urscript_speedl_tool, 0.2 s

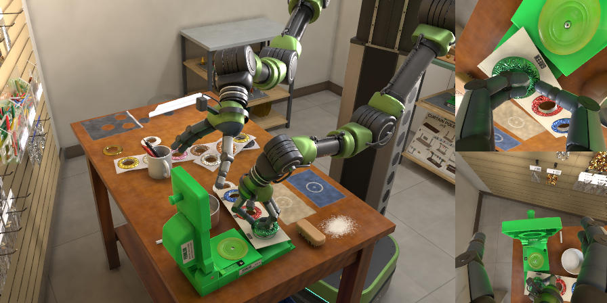R -58 496 744, -53 77 -37, -57 0 82, 126, tips 0 -84 141, 12 82 142, -12 83 142. L 86 767 862, 7 100 -7, -94 9 32, 10, tips 0 14 129, 12 -12 131, -12 -13 131. Base. Camera 827, 1 53 85, 100 -1 0

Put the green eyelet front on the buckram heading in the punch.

speedl(in_tool([0.000, 0.000, 0.000, 0.00, 0.00, 0.00]), a=5) # right
rq_move(0) # right
set_thumb([0.000, 0.000, 0.000]) # right
set_index([0.000, 0.000, 0.000]) # right
set_middle([0.000, 0.000, 0.000]) # right
speedl(in_tool([0.002, 0.003, 0.043, 0.01, 0.05, 0.04]), a=5) # left
rq_move(255) # left
set_thumb([0.000, 0.000, 0.000]) # left
set_index([0.000, 0.000, 0.000]) # left
set_middle([0.000, 0.000, 0.000]) # left
set_base([0.000, 0.000, 0.00])
